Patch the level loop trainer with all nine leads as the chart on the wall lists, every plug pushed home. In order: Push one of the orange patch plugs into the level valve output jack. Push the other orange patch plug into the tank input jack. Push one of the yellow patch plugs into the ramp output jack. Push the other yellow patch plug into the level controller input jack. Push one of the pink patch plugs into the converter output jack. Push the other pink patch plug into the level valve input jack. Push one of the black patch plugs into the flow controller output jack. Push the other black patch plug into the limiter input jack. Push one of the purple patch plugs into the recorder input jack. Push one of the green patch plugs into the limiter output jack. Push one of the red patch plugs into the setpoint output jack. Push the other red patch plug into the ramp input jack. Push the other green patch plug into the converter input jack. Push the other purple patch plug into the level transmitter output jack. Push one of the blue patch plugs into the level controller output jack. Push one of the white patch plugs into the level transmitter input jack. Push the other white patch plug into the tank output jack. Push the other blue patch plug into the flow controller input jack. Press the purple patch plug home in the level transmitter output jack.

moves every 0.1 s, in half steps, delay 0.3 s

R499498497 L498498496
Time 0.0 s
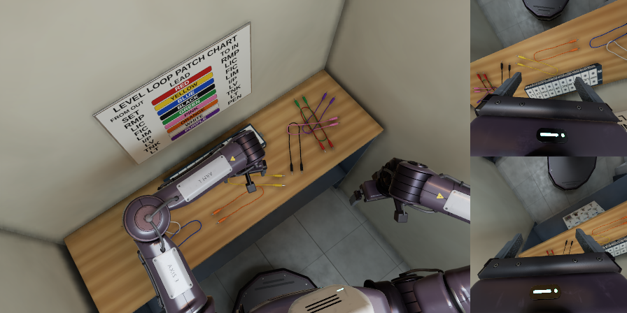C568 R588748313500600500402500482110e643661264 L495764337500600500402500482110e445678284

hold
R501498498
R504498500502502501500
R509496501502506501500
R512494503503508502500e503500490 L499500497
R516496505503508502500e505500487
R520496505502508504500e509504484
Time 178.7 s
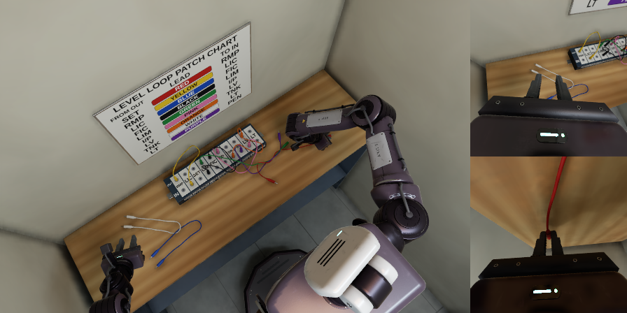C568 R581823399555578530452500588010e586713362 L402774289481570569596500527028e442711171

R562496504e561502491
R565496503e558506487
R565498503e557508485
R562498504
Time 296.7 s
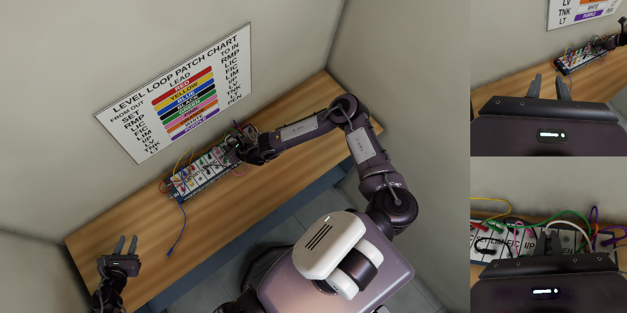C568 R475816388447569549568500573009e571717367 L403772290500552585600499501028e437685182

hold
hold
R509524496
R508524498
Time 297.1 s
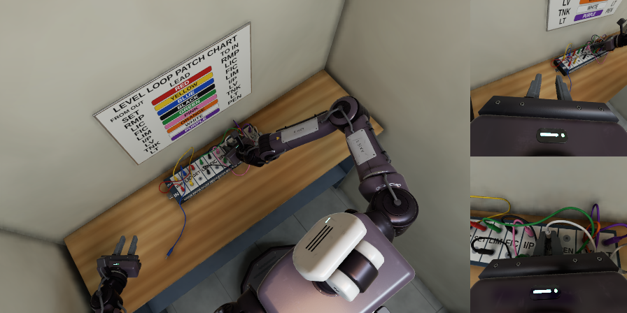C568 R475818388447569550569500573009e572720367 L403772290500552585600499501028e437686182

R505516499
R505508499
R505506499
hold
hold
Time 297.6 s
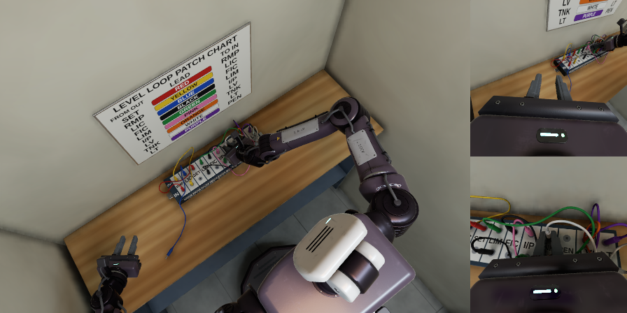C568 R475818388447569550568500573009e572720366 L403772290500552585600499501028e437686182

hold
hold
hold
L501498498
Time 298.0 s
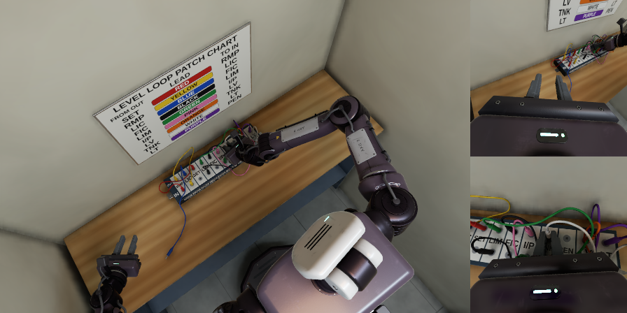C568 R475818388448570549568500573009e572720367 L403772290500552585600499501028e437686182

L498498496499498502500e500510496
L495496493e505508491
L495494493499498502500e505510491
L492496491498498503500e506512490
L490496490498498503500e507512488
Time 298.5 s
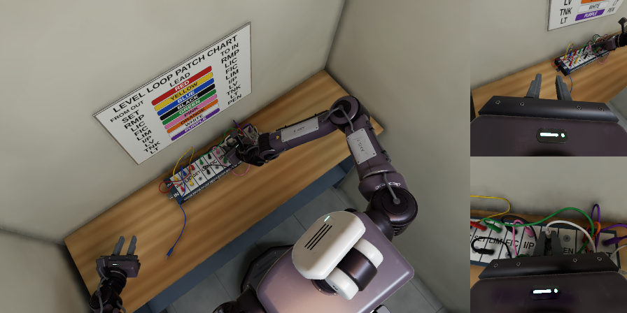C568 R475818388448570549568500573009e572720367 L402772290499553585600499502028e437686181

L491498488498496503500e509516484
L491496488498496503500e510520483
L493496489499496502500e509522484
L493496489499496502500e512524484
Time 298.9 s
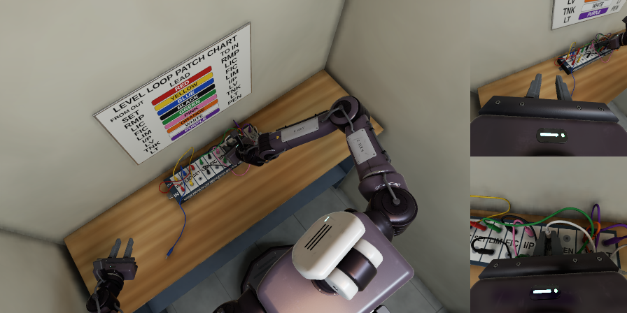C568 R475818388448570549568500573009e572720367 L400771287496554584600501504028e439687178

L494498490e512526484
L498498492e507528488
L500498493500498500500e506526490
L502500497e506530490
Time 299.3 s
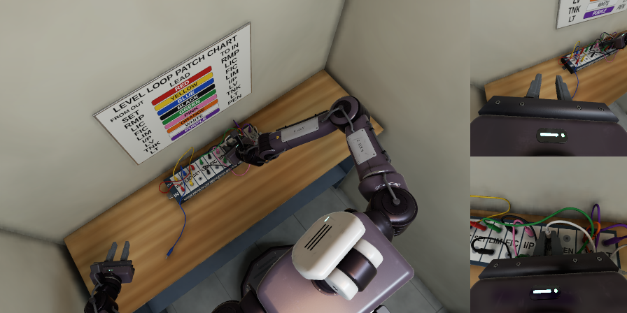C568 R475818388448570549568500573009e572720367 L397771285493554584600503506028e442691174

L505502499e508538491
L506502501e505536496
L509502505498502499500e501534494
L511500509501502498500e499534497
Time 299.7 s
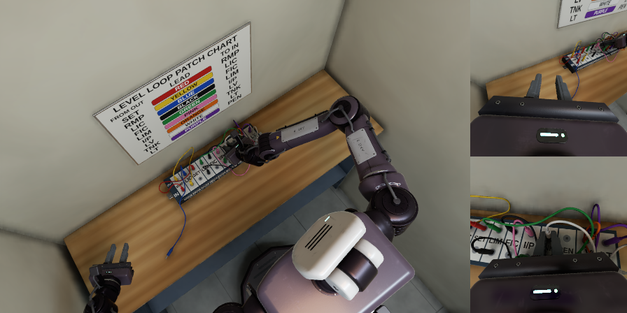C568 R475818388448570549568500573009e572720367 L397771284492554584600503507028e445697171

L513500510501504498500e499532502
L513500510501504498500e494528503
L514500512501504498500e494526506
L514500512501504498500e494524506
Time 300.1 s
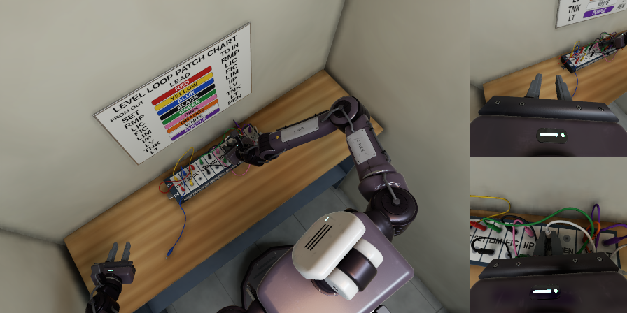C568 R475818388447570549568500573009e572720367 L398772285494554584600502506028e446705169

L513498510e498520503
L511500509500504500500e494518506
L511498509e494514506
L510498506500502500500e495508504
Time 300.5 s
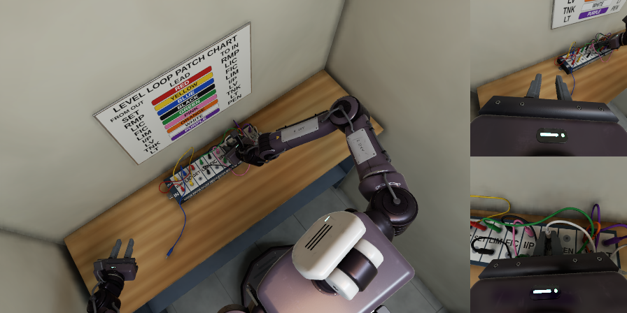C568 R475818388447570549568500573009e572720367 L400772287497553584600500503028e446711170

L507496504502502501500e495506504
hold
hold
R505504499 L504500500
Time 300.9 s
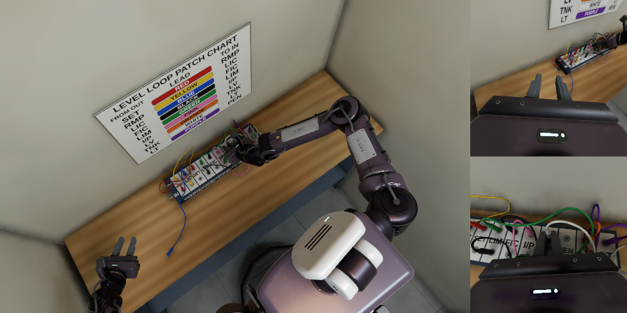C568 R475818388447570549568500573009e572720367 L402772289499553585600500501028e446714170

R505502499500500500500 L512502503494500503500
R504498500500500500512 L523506504486500508500
L530514504476500514500
R505496499 L532520500467502520500
R511486493 L532526500462504522500
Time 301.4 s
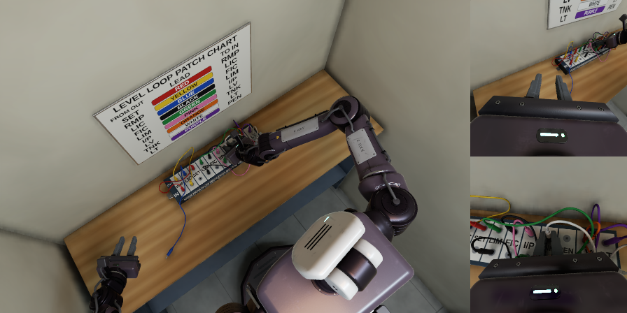C568 R475818388448570549568500573009e572720367 L402772289499553584600501501028e446714170

R520470486 L531530499462504522500
R533448475 L528532500460504521500
R545424466502500501508 L527532497459504518500
R558408467 L525532496460506516500
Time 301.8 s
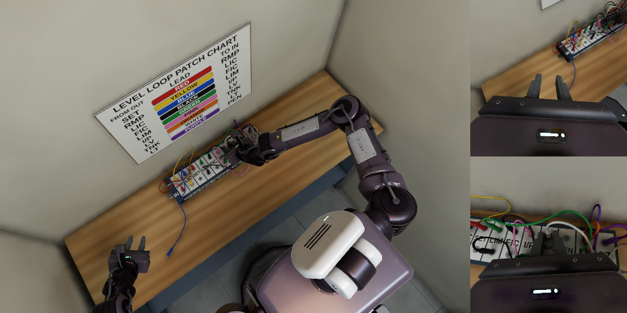C568 R475817388448570549568500573019e573719367 L408776290492569572599513498028e443711173

R571406477500496500500 L523534497460508516500
R586414499498494499500e607448495 L521536496459508515500
R597426519498494499500e621454478 L521536496458508513500e443476615
R603432529500494500500e634472460 L519534495458508513500
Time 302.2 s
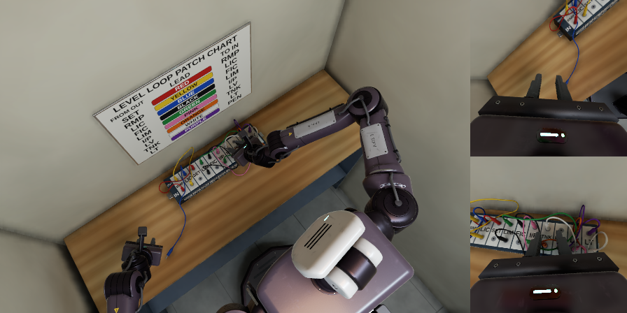C568 R485802381447569549568500573029e586712369 L414785290482587547595527487028e432708184

R607434531500494500500e636484445 L515532495458508513500
R607436531500494500500 L517536491457508510500
R604434532500494500500 L515536490457508507500
R602434531498496499500 L514536492456508505500e500490641
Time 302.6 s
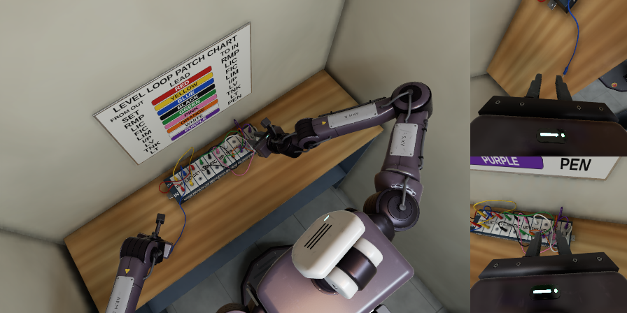C568 R505785383446570546565500576029e613702363 L418793289474595520591531472028e420703207

R602440531498496499500 L511536493457508503500e513484641
R607460534500494500500 L508534491457508503500e526484635
R607486534500494500500 L506534490458508501500e537496628
R592518528500496500500 L505536491456506500500e545512618
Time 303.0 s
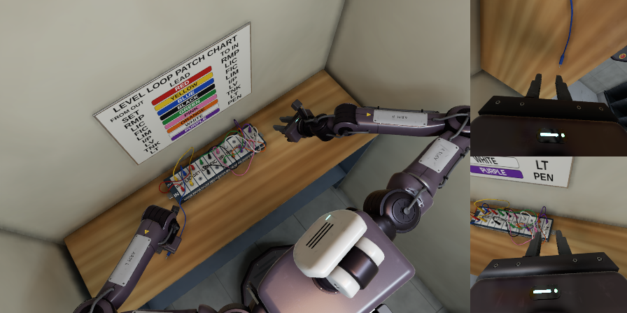C568 R525772389444570544561500579029e640705344 L421800287469595494587526459028e417701235

R571536520500496500500 L505538491460506498500e555526613
R546534513 L504534493471504497500e545526579
R527522506 L500526496482504499500e531524550
R512510500501500498500 L499516495e519512527
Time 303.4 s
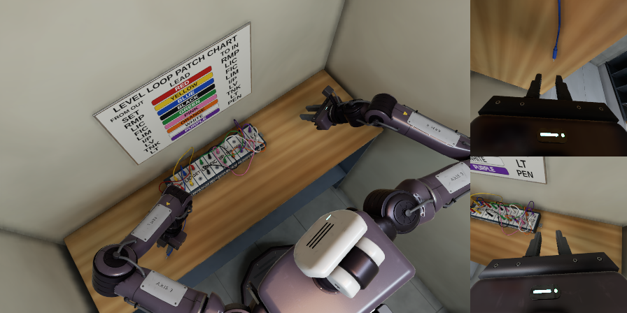C568 R550767397442570541558500582029e652713325 L422809285465586461584510446028e425700263

R505504496 L500508496e512498516
hold
hold
R501498498
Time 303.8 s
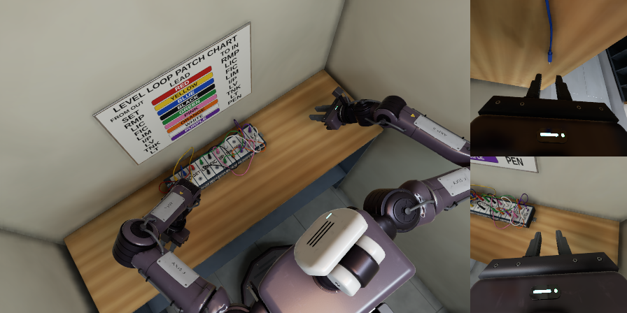C568 R557773399441570540557500582029e653714321 L423815285465579449582500443028e432705275

hold
hold
hold
hold
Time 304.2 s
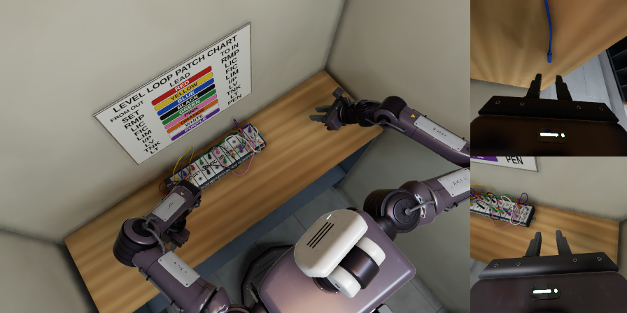C568 R557774399442571540557500582029e653714321 L423815285465579449582500443028e433704276

hold
R498498496 L499500495
R496498495 L497500494
hold
R499498495
L499500497
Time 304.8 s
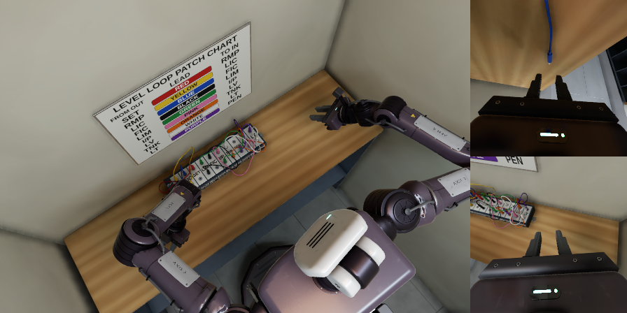C568 R557773399442571540557500582029e653714321 L423815285465579450582500443028e433704276

hold
L501504498500498500493
R499498497 L501522498498494499500
L499540497498490499500
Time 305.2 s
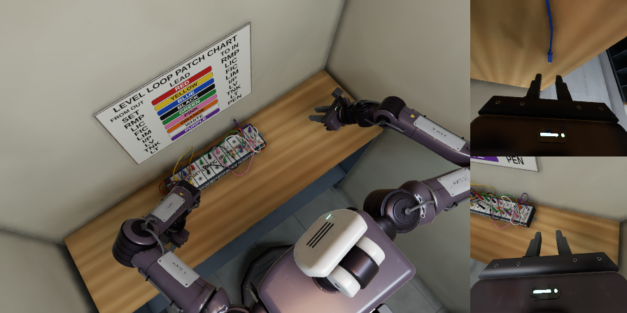C568 R557774399442571540557500582029e653714321 L422815284465579450582500443028e433704275

L499552497500490500500
L501554498
L500542496
L499526497
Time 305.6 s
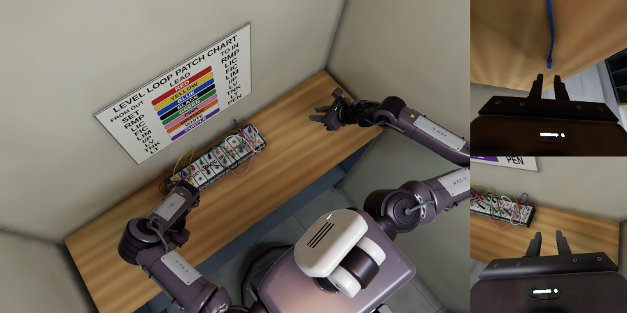C568 R557774399442571540557500582029e653714321 L422822285468578447585500448021e434708277

L501512498
L501506498503500499479
hold
L501506498501500498500
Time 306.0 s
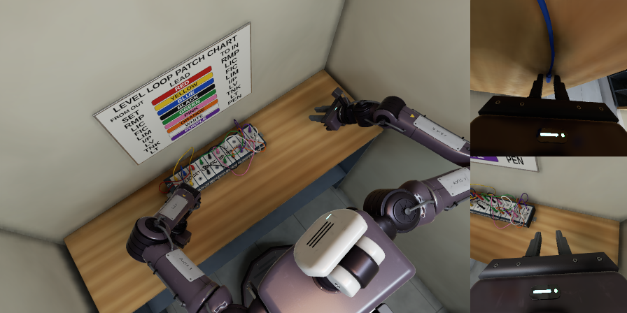C568 R557773399442571540557500582029e653714321 L422829284468578446586500449021e436715279

hold
hold
hold
hold
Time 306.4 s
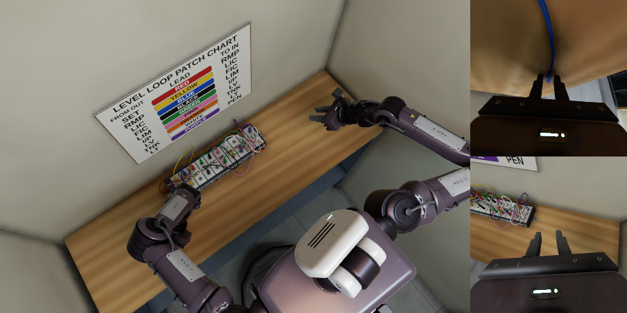C568 R557774399442571540557500582029e653714321 L422829285468578446586500449016e436716279

hold
L503490499
L505470503502498501500
L514446512513496505500
L526436519526492511500
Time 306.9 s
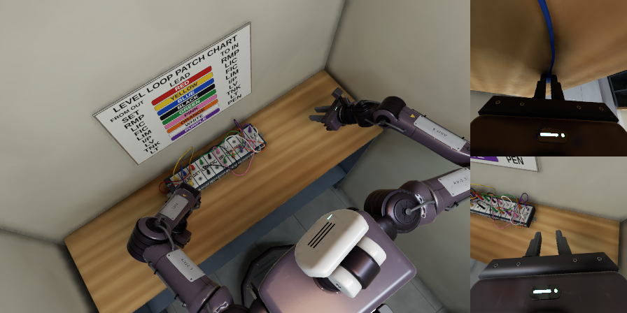C568 R557774399442571540557500582029e653714321 L422829285468578447586500449009e436716279

L532442528536488514500
L538454534542486515500
L541464540546486513500
L544472544547486511500e493472484
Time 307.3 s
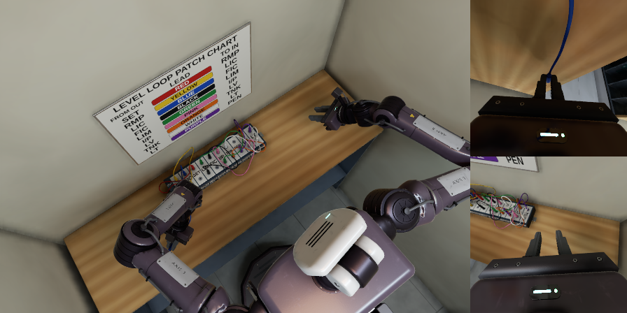C568 R557774399442571540557500582029e653714321 L426818289466583456588511453009e432706275

L545478549548484509500
L545484549547484506500
L546490552546484504500
L545496554547484502500
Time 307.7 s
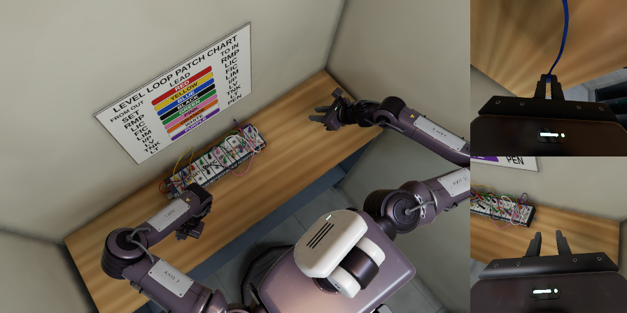C568 R557774399442571540557500582029e653714321 L436811298461591483590533471009e428698269

L544500556548484500500
L544502556549484496500
L545502558548486493500
L545500558548486493500
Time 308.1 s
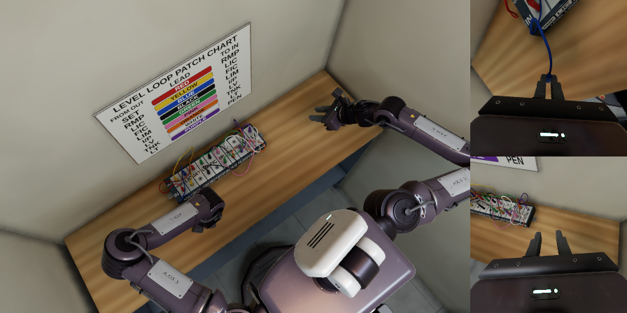C568 R557774399442571540557500582029e653714321 L445809309460591508591541493009e428698269

L542500559547486490500e506524510
L538500561549488487500e503520502
L532498565547490486500e499516502
L524496567546490485500
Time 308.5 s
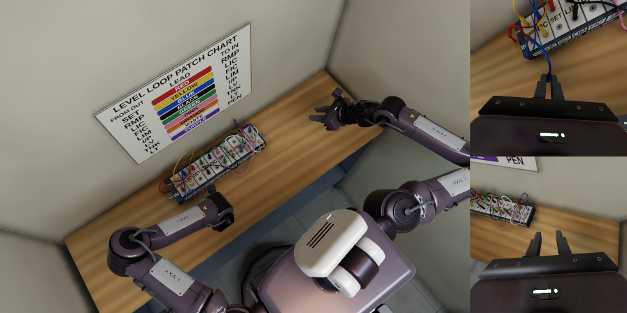C568 R557774399442571540557500582029e653714321 L457809324462584539592533521009e429703270

L517494570542492483500e505504507
L511494569537496484500e511500513
L506494554524498491500e507510508
L502496536512500495500e500516500
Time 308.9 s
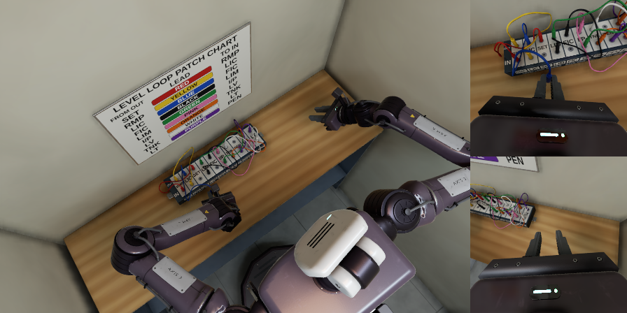C568 R557774399442571540557500582029e653714321 L463809337465572560592515536009e430707271

L502498517e498514496
L500498504
L498498499
hold
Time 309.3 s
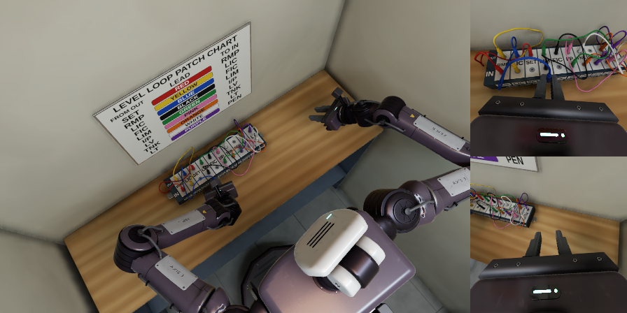C568 R557774399442571540557500582029e653715321 L465808349469563572592500540009e431710272

hold
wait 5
L506500526
L508502553
L508506551
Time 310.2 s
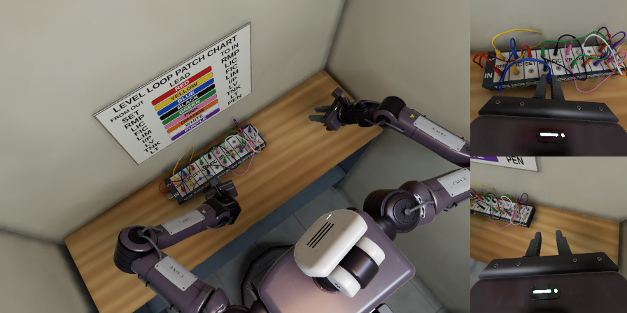C568 R557774399442571540557500582029e653715321 L465808350469562572592500539009e430710272

L504506537502498501500
L502506529
L499508525
L498510520
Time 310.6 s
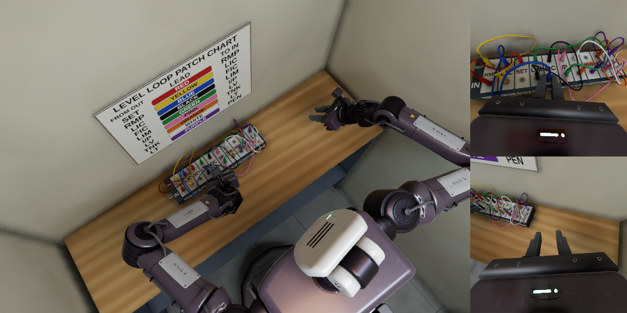C568 R557774399442571540557500582029e653715321 L466809360469563572592500540009e433714276

L497510512
L499510506
L498508499
L500508496
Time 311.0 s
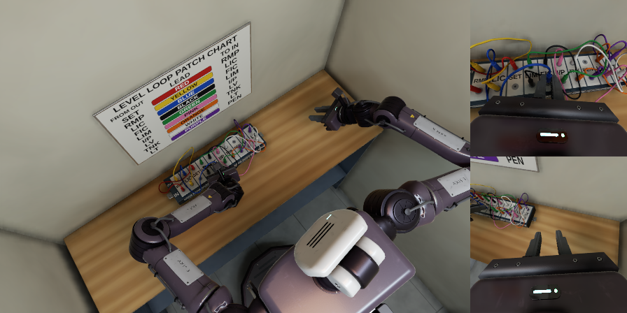C568 R557773399442571540557500582029e653715321 L466811365468562572592500540009e436717279

L500510496
L500514496
L501518494
L501514494
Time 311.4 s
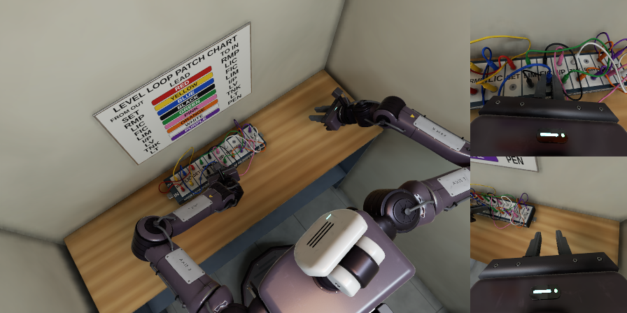C568 R557774399442571540557500582029e653715321 L466814366468562572592500540009e437718280

L501508494498502499500
hold
hold
L501514494
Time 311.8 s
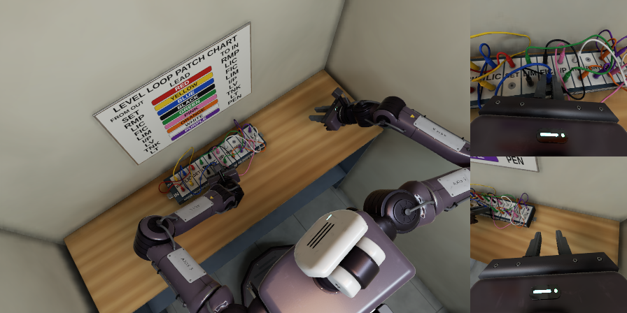C568 R557773399442571540557500582029e653715321 L466816366468561573592500540009e438719280

L501520494
L502524492
L502522492
L502524489
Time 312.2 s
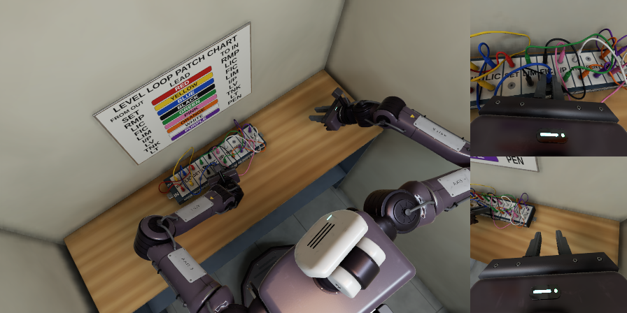C568 R557774399442571540557500582029e653715321 L466817366468561573592500540009e439719281

hold
L502524492
L500522496
L500514496
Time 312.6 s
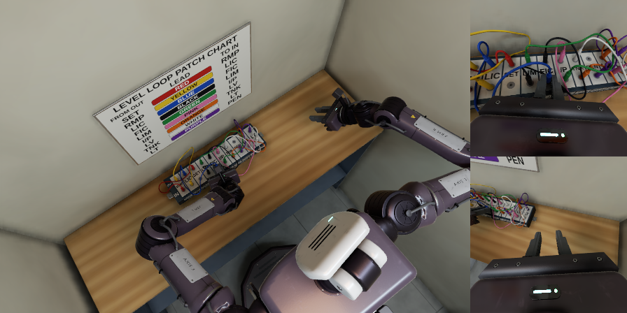C568 R557773398442570540557500582029e653715321 L466817366468559574592500540009e439720281

L500506496
hold
hold
hold
hold
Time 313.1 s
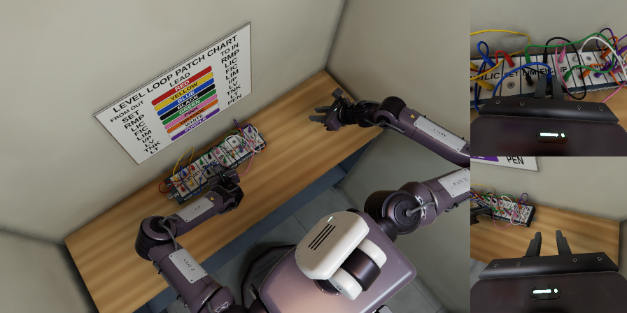C568 R557774398442571540557500582029e653715321 L466817366468560573592500540009e439720281

L499500497500500500500
L499498497500500500512
hold
hold
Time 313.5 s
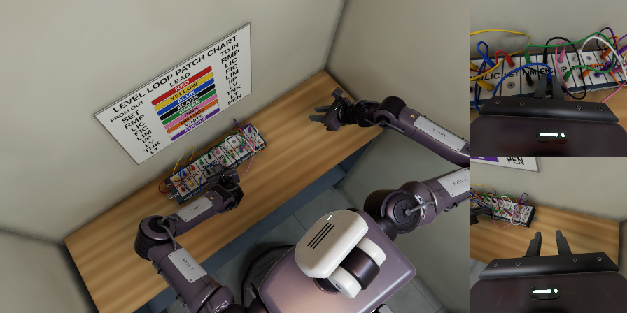C568 R557773399442571540557500582029e653715321 L466817366468561573592500540009e439719281

hold
L500496496
L504486489
L509472477
